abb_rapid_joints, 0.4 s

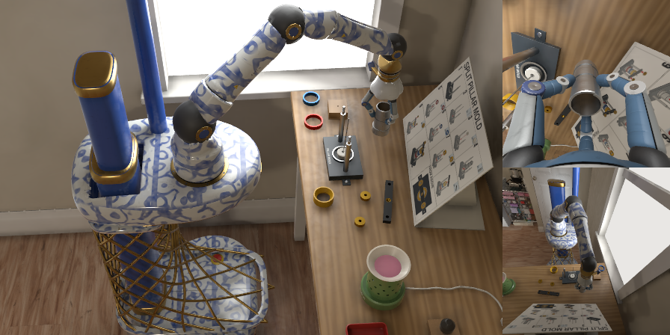R joints -28 47 -16 76 13 58 20, 598 180 123, 2 1 -100, 99 -17 2, 38, tips 0 -27 146, 22 12 145, -25 15 146. Torso joints 524. Base. Camera 179 -1242 1537, 1 66 -75, 100 -4 -2
MoveAbsJ [-27.9,46.7,-15.6,75.8,13.4,58.0,19.8], vmax, fine, tool0;
g_MoveTo 38.4;
Set_thumb [0.0,-27.1,145.6];
Set_index [22.4,12.5,145.4];
Set_middle [-25.0,14.6,145.5];
Set_torso [523.9];
Set_base [0.0,0.0,0.0];

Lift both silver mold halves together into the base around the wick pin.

MoveAbsJ [-29.1,35.6,-16.9,75.5,10.7,65.6,20.7], vmax, fine, tool0;
g_MoveTo 23.5;
Set_thumb [0.0,-15.9,141.3];
Set_index [8.4,5.5,139.4];
Set_middle [-10.6,6.4,139.4];
Set_base [-0.1,-0.1,0.0];
